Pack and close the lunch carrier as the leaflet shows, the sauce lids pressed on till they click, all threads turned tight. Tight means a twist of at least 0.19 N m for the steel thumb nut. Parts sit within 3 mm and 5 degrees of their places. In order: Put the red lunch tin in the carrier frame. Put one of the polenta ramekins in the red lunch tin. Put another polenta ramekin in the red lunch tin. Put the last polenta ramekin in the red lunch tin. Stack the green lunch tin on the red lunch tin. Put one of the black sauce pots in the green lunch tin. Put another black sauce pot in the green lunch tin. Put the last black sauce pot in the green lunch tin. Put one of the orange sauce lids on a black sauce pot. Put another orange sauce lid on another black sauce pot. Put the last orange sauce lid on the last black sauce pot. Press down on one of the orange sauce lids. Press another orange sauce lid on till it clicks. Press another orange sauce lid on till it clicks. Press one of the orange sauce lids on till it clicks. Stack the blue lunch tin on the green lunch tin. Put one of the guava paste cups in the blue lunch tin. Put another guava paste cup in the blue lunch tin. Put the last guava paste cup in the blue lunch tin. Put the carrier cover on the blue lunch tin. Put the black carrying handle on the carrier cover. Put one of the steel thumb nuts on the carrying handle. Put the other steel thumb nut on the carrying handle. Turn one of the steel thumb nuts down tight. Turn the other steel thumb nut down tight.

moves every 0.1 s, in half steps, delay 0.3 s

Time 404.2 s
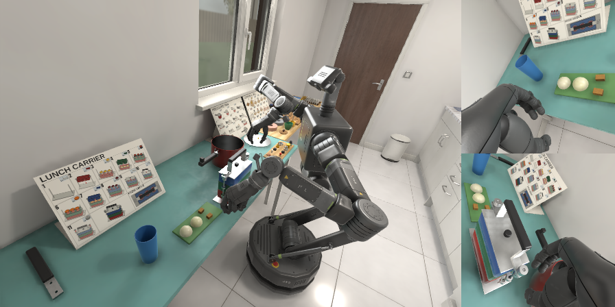C530 R544621491498600503401498486033t515523624i524570626m506571626r490540566l478539559e554566572 L517638390499600500598500521032t514477624i524430625m506430625r490459566l478461559e609609359

R472534503482490499500 L483482592510512503500
R477530502486492498500 L485482591510514503500
R481526501489494498500 L486482592510514503500
R490514500 L485484591510512503500
L483486592511510502500e442452523
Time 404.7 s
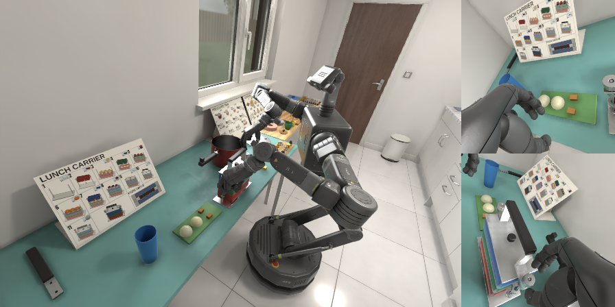C530 R536630491500599486403497477033t515523624i524570626m506571626r490540566l478539559e554579582 L512634413498600507599502512032t514477624i524430625m506430625r490459566l478461559e597598359

R501498502 L484490586508510501500
L489496576507508502500
L492504560506506501500
L495510544504504502500
L497508522503502500500
